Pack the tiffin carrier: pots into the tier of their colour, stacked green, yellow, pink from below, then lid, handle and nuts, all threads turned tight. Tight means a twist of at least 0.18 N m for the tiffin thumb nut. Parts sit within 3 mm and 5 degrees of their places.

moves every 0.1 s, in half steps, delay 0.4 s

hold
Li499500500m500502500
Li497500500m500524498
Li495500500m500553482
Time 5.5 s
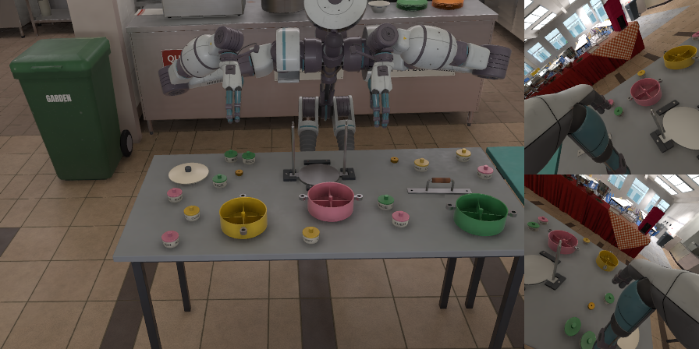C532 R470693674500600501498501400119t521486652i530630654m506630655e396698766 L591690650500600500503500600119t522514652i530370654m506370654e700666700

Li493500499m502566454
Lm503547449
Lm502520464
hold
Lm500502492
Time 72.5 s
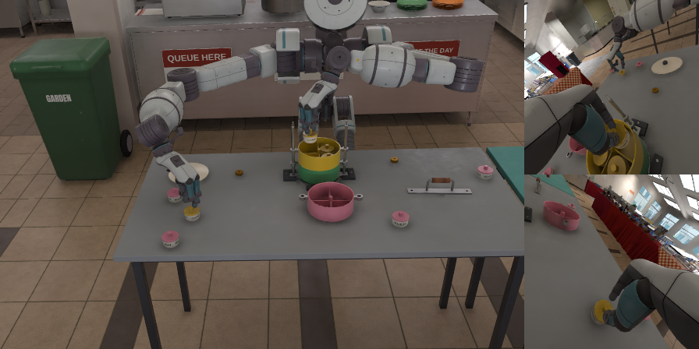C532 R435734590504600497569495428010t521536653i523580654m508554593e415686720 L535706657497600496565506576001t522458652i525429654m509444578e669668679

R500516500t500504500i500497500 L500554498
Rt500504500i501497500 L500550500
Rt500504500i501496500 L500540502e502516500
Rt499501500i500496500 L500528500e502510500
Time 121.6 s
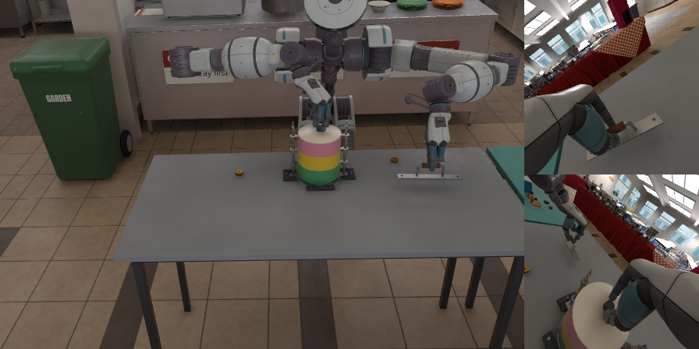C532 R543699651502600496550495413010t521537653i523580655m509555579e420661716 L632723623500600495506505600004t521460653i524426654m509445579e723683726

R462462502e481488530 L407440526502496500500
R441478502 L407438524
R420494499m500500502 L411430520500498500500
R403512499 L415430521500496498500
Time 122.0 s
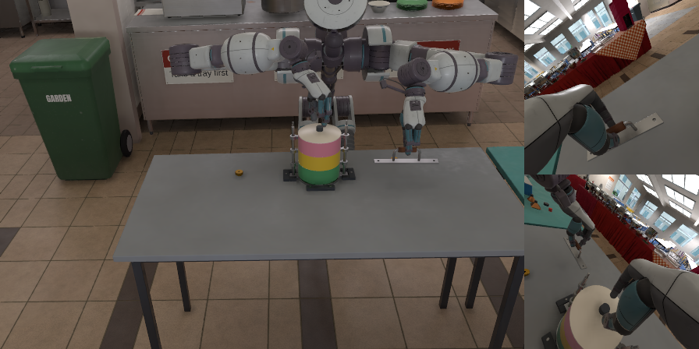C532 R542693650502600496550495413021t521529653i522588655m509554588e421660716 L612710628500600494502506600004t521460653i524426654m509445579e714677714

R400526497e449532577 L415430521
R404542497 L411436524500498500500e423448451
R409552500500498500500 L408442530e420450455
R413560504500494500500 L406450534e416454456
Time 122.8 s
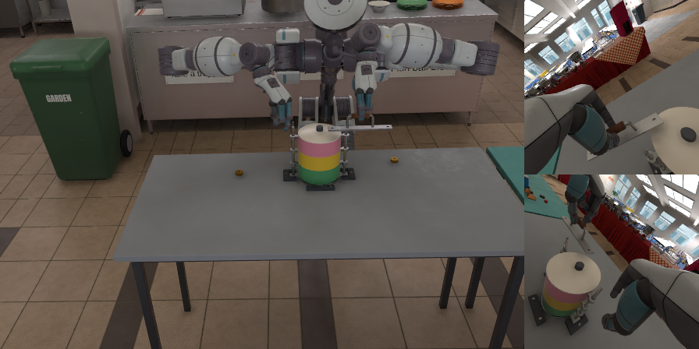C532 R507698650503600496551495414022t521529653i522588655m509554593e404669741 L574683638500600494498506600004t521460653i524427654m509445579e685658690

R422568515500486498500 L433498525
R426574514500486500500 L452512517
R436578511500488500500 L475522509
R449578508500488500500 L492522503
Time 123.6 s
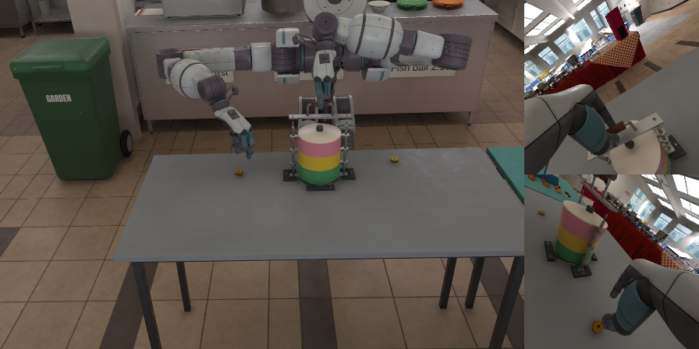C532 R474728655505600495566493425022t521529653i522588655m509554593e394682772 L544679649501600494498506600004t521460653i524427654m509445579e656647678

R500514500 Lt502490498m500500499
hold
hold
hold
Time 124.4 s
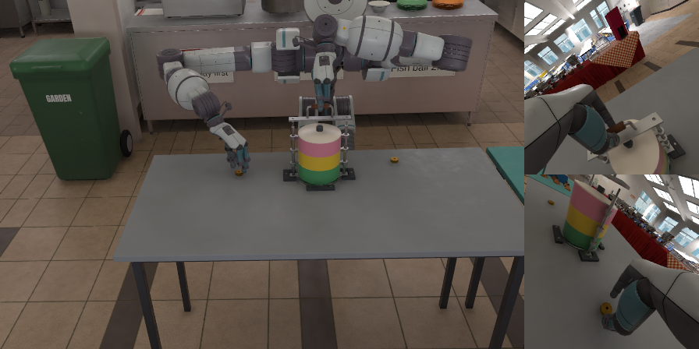C532 R470742656506600496569493428022t521529653i522588655m509554593e394684775 L543680649500600494498506600003t522459653i524426654m509445579e656649678

hold
hold
L502500502500502500500
hold
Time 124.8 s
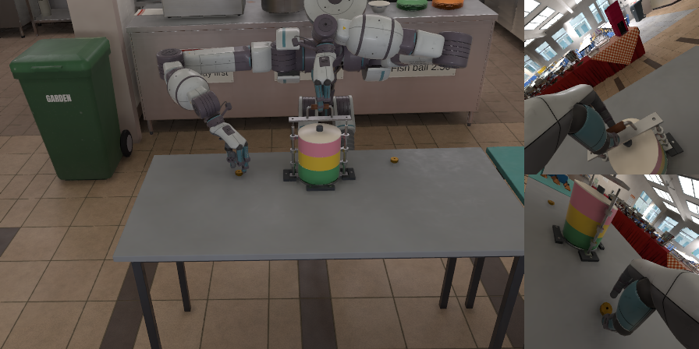C532 R470742656506600496569493428022t521529653i522588655m509554593e394684775 L543680649500600498497502600003t522459653i524426654m509445578e656646679

L500500500
hold
hold
R500512500498500500500t500501500i500499500 L500502500502500500500
R500524500t500504500i500495500 L500504500
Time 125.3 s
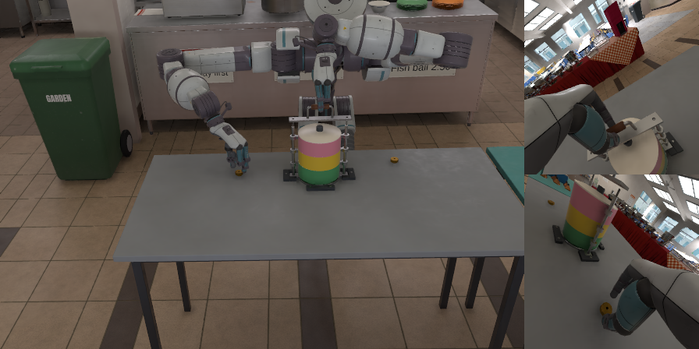C532 R470742656506600496569493428022t521529653i522588655m509554593e394684775 L544681649500600498498502600003t522459653i524426654m509445578e656646679

R500524500 L500506500
R498516500t500504500i500495500 L500508500
Rt500504500i500495500 L500508500
R500502500i500495500 L500510500
Rt500503500i501495500 L500512500
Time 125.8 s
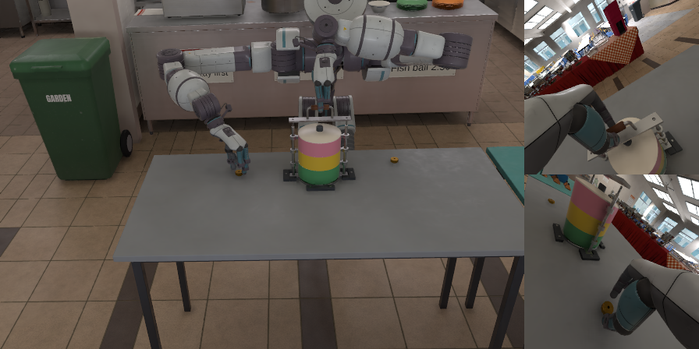C532 R470744656506600495569492428020t521530653i522587655m509554593e394684775 L544681649500600499498501600003t522459653i524426654m509445578e656647678

Rt500501499i500497499 L500514500
Rt501506498i501494498m500500498 L500514500
Rt501510498i501491498m500499496 L500512500
Ri501491498 L500506500
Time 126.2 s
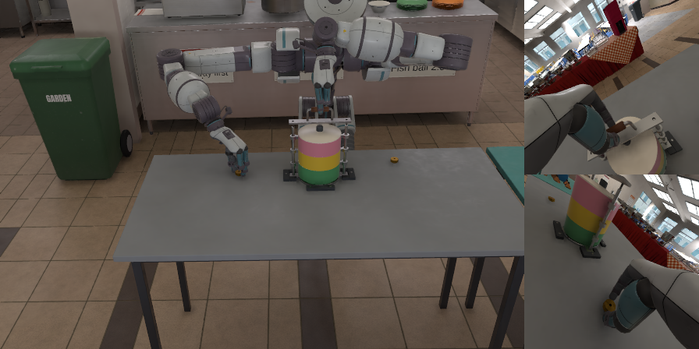C532 R470746656506600495569492428013t521534653i523581655m509554593e394685775 L544683649500600499498501600003t522459653i524426654m509445578e656648678

Rt501510498m500500496
Rt501511498i501490498m500500496
Rm500500496
Rt501510498m500500496 L498500498
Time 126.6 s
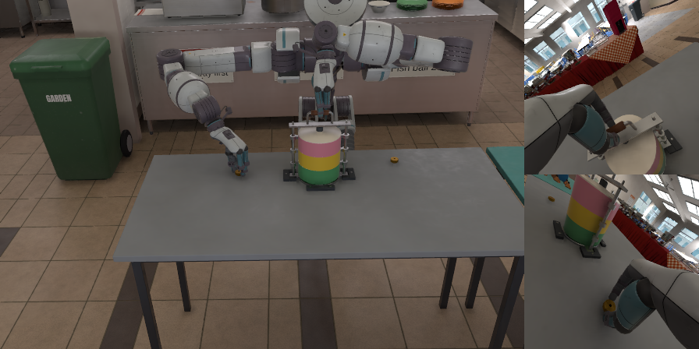C532 R470746656506600495569492428012t521534653i523579655m509554591e394685775 L544686649500600499498501600003t522459653i524426654m509445578e657650678

hold
Rm500500496 L500500500
hold
R500496500 Lt501495499i500504499
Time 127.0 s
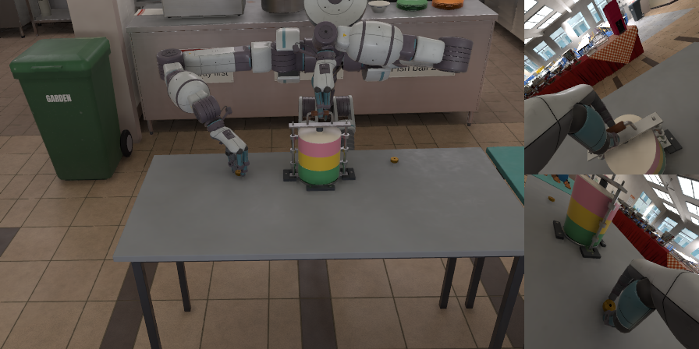C532 R470746656506600495569492428011t521535653i523579655m509554586e394685775 L544687650500600499498501600003t522459653i524426654m509445578e657650678

R500482500m500501498 L500498500t499500500i500501500
R508462499 L500496500t500501500i500499500
R520440498 L500496500
R537424494500496500500 L500496500t500501500i500499500
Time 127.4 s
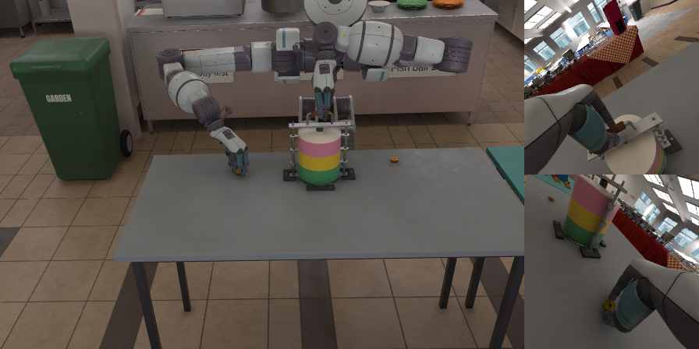C532 R470746656506600495569492428011t521535653i523579655m509554581e394685775 L544687649500600499498501600003t522459653i524426654m509445578e657650678

R555416492500492500500 Li500499500
R567416491500490500500e508480447 L500492500t500505500i499495500m500500501
R571416492500488500500e511474441 L500482500t500508500i499491500m500500502
R569414494500486500500 L504470500500502500500t500510500i498489500m500501509e503480508
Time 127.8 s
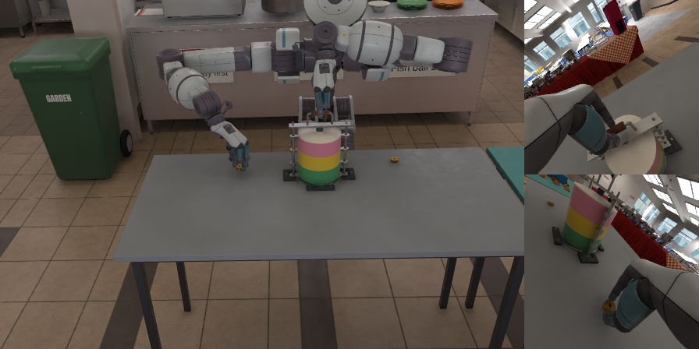C532 R472738656506600495569492428012t521535653i523579655m509555579e394684774 L543686649500600499498501600006t521461653i524425655m509445578e657650678

R567414495502484500500 L508462503500504500500m500500507
R567414493502484500500 L517462506500506500500m500500508
R569416492500484500500e523466434 L533476510500508500500i500499500m500500503
R571418492500486500500e528462433 L555496516500510500500m500500503
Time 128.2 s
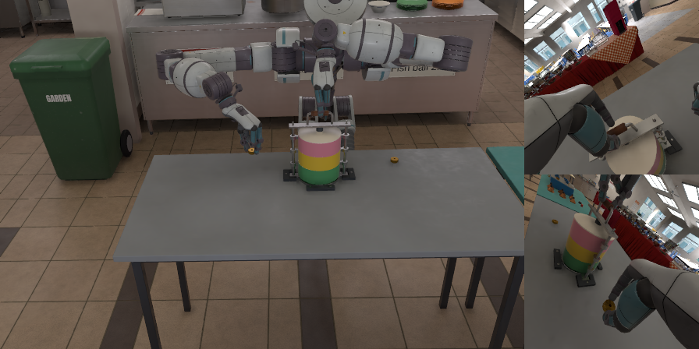C532 R485720654506600495574492433012t521535653i523579655m509555579e396680764 L543684649500600499498501600013t521466654i523420655m509445579e656649678

R573420492500486500500e530462433 L574514522498514502500m499500503
R569432492500486500500e531468435 L588530526498518502500
R562444489500490498500e530468445 L590538526500522502500m500500502
R549468491502494498500e525478456 L586552526500524500500m500500502
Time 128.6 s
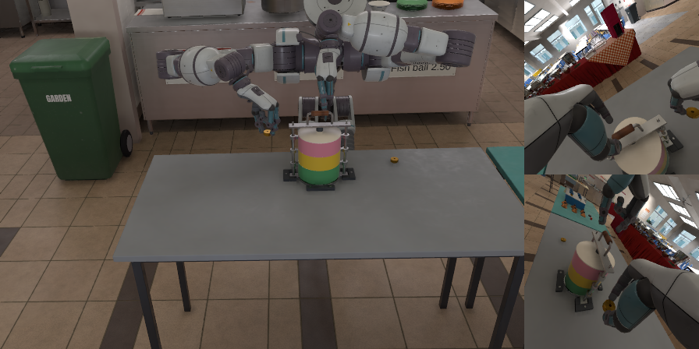C532 R500702653506600496582493443012t521535653i523579655m509555579e400674750 L547677650500600499502501600023t521472653i522412655m509445589e661646681

R535488494500496500500 L580562521500526500500
R523508496500496500500 L574568518500526500500
R510518499 L570574518500526502500
R504516500 L568576518498528502500e588562580
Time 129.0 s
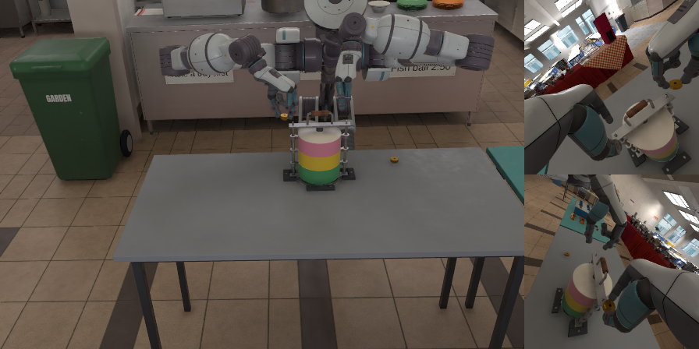C532 R515687651506600497587493451012t521535653i523579655m509555579e407667736 L565682656499600497515503599023t521472653i522412655m508446591e682654689

L568576520498528502500e585554590
L570574520500528502500
R500498500 L572572520500526502500
L572574520500524500500
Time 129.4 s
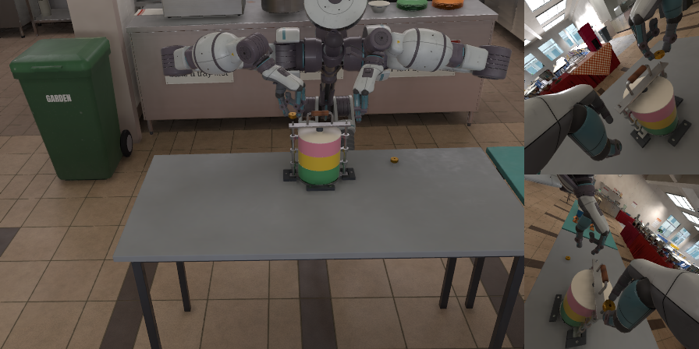C532 R520687650506600497588493453012t521535653i523579655m509555579e409666732 L581697661498600496534504594023t521472653i522412655m508446593e703668702

L572574522498524500500
L568574522500524502500
L562576519500520502500
L549570513500516500500
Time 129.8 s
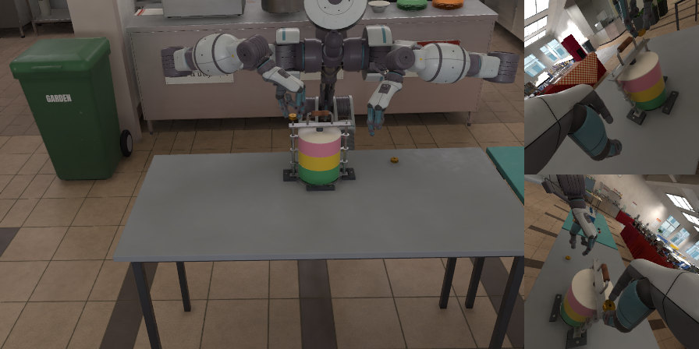C532 R520688650507600497588493453012t521535653i523579655m509555579e409667732 L596713665497600495553506585023t521472653i522412655m508446593e721680723

L535562510500512500500e517504550
L519550506500510500500
L510536503500506500500
L502522500
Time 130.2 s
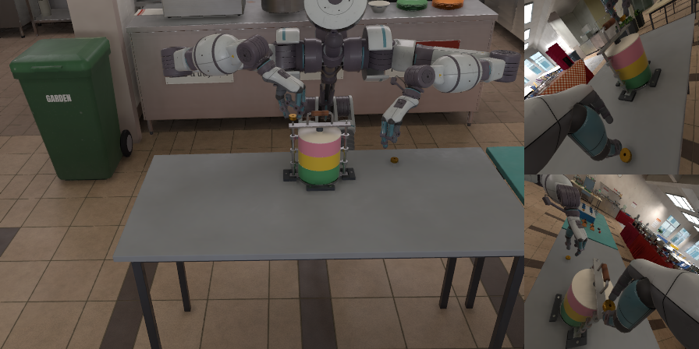C532 R520688650507600497588493453012t521535653i523579655m509555579e409667732 L611729670495600495567507574023t521472653i522412655m508446593e732687745

hold
hold
L500498500
hold
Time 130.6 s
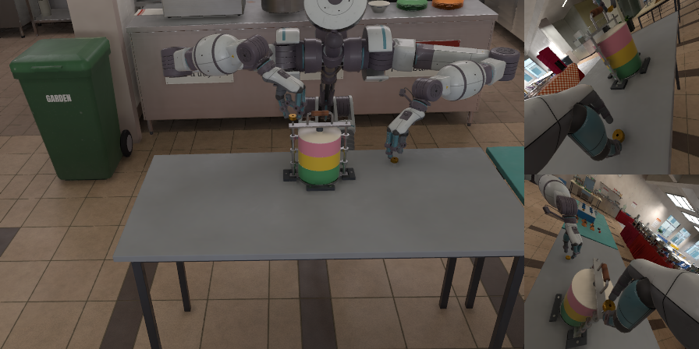C532 R520688650507600497588493453012t521535653i523579655m509555579e409667732 L616741672495600495572507569023t521472653i522412655m508446593e734688753

R500502500 L500506500t500495500i500504500
R500506500500500498500 L500518500t500494500i500505500
R498508500500500496500 L500524500t500494500i500505500
R498508500 L500518500t500495500i501506500
R498510500 L500510500t500495500i501506500
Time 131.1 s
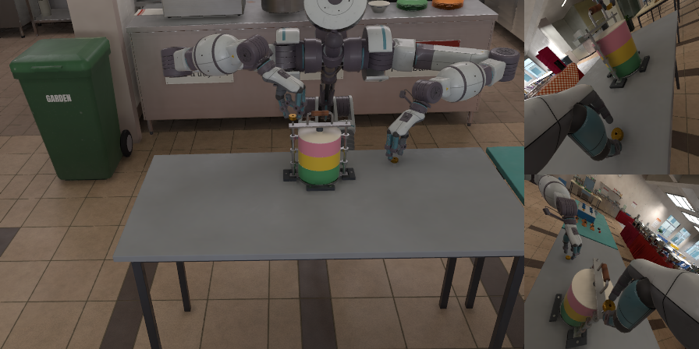C532 R520688650507600497588493453012t521535653i523579655m509555579e409667731 L616742671495600495572507569023t521472653i522412655m508446593e734688753

R500512500 Lt500499500i501506500
R500512500 Lt500497499i500504499m500500499
R500510500 Lt501493498i501507498m500500496
R500508500 Lt501488497i501510497
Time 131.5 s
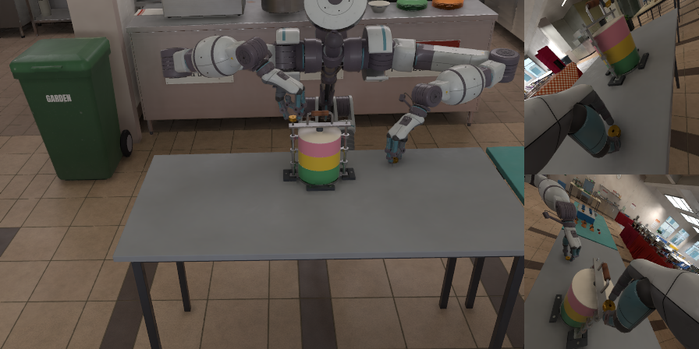C532 R520689650508600498588491453012t521535653i523579655m509555579e409668732 L616745671495600495572507569014t521466654i523417655m508446593e734689753

Lt501489497m500500496
Lt501488497i501511497m500500496
Lm500500496
Lm500500496
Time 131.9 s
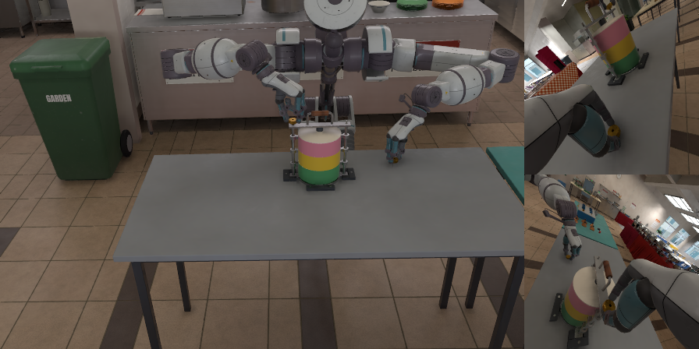C532 R520692650508600498588492453012t521535653i523579655m509555579e408669733 L616746671495600495572507569012t521465653i523420655m508445591e734689753

hold
Lm500500496
hold
Lm500500496
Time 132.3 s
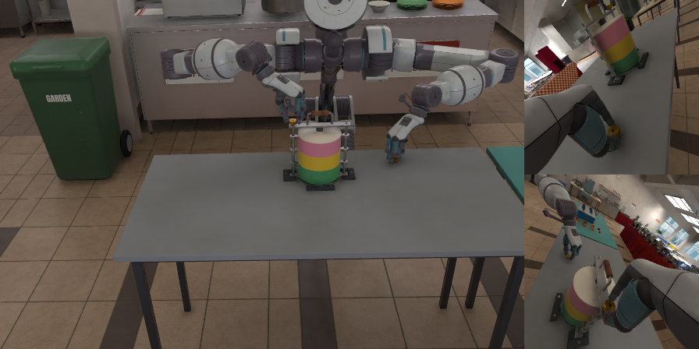C532 R520692650508600497588491453012t521535653i523579655m509555579e408669733 L616746671495600495572507569011t521464653i523420655m509445586e734689753

L500494500
L500482500
L492464497500498500500
L483444494500492500500
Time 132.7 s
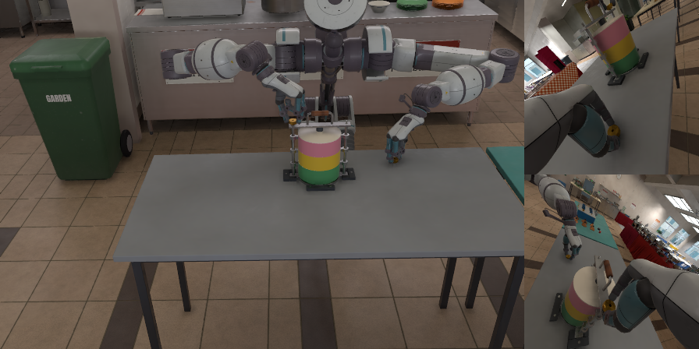C532 R520692650508600497588491453012t521535653i523579655m509555579e408669733 L616746671495600495572507569011t521464653i523420655m509445582e734689753

L471430489500484500500
L458428481500472500500m500499499e481480437
L450432478498466500500e471480420
L450438478498464500500
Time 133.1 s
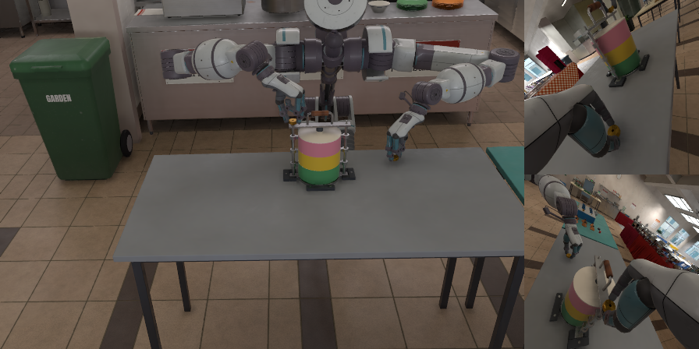C532 R520692650508600497588491453012t521535653i523579655m509555579e408669733 L615742671495600495572507569011t521464653i523420655m509445579e734689752

L452446481500462500500
L454450481500462500500
L456452483500464500500
L458452483500464498500
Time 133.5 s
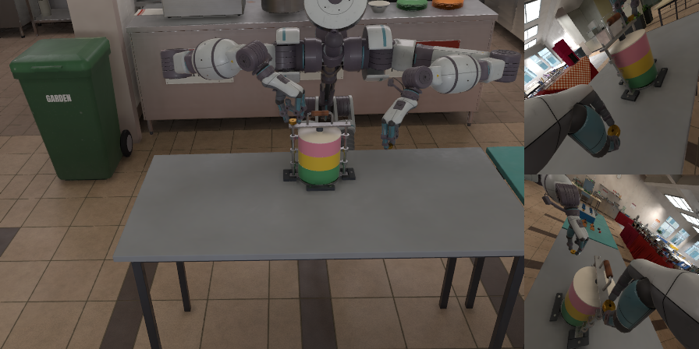C532 R520692650508600497588491453012t521535653i523579655m509555579e408669733 L607727668495600494558508581012t521464653i523420655m509444578e729685740

L458452483498464498500e435458414
L458452483498464498500e429456418
L458452483500464498500e424456421
L456452481500464498500
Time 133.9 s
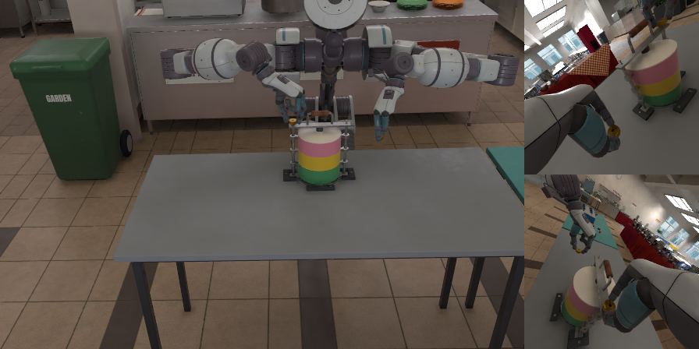C532 R520692650508600498588492453012t521535653i523579655m509555579e408669733 L598716663497600493533508594012t521464653i523420655m509444578e719681720

L454452483500464498500
Re500502500 L452448483500464500500t503489497e414428444
Re500494502 L450446480500464498500e418398461
R500500500 L448442478500464498500e414382474
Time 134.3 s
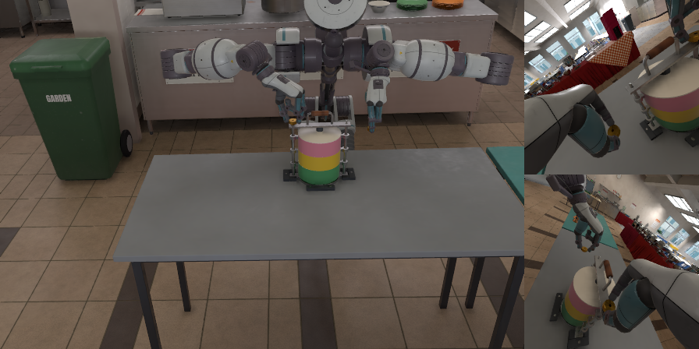C532 R520692650508600498588492453012t521535653i523579655m509555579e408669733 L589705659499600492506508600012t521464653i523420655m509444578e704673703

L448446480500468498500e415384487
L452452481500476498500e429414490
L462472484500486500500e445458488
L473496487
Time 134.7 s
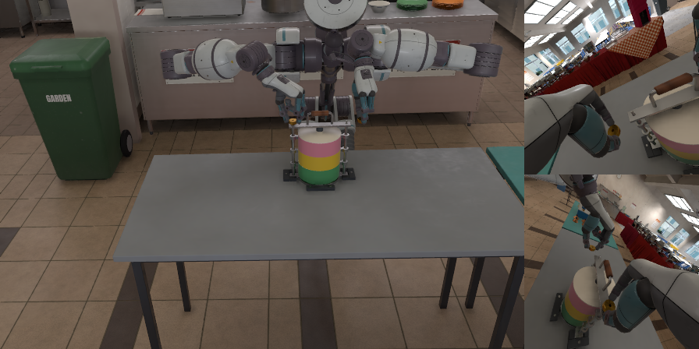C532 R520692650508600498588492453012t521535653i523579655m509555579e408669733 L579694655501600493479508597012t522464653i523420655m509444578e686657691

L483514490498500500500
L492522495
L498518498
L500508500
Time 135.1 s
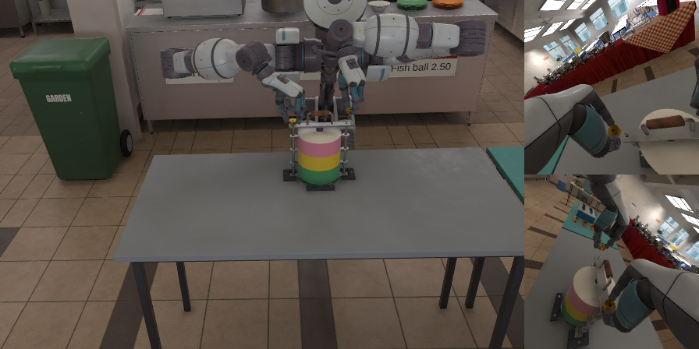C532 R520692650508600498588491453012t521535653i523579655m509555579e408668733 L569684651503600494461507592012t522464653i523420655m509444578e670639687

hold
hold
hold
L500504500
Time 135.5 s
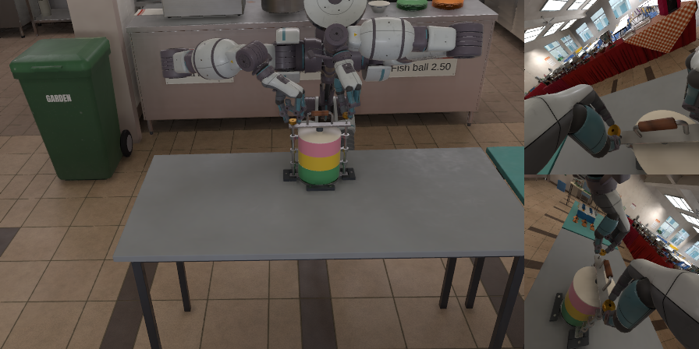C532 R520692650508600498588491453012t521535653i523579655m509555579e408668733 L566688650503600493461508592012t522464653i523420655m509444578e668641686

L500506500
L500508500e500492504
L500510500t501489498e499482508
L500510500e499482508
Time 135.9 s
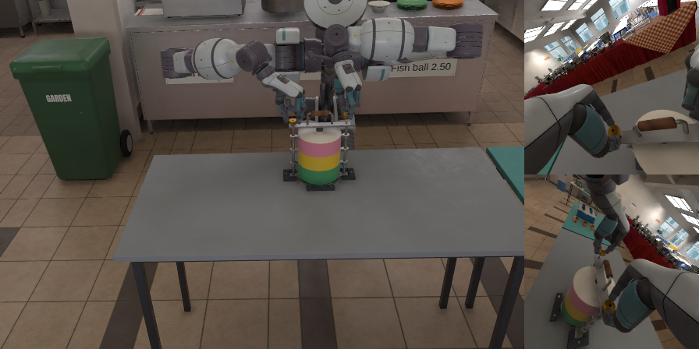C532 R520692650508600498588491453012t521535653i523579655m509555579e408668733 L566688650503600493461508592012t522464653i523420655m509444578e668641686

L500510500e499482508
L500512500
L500510500
hold
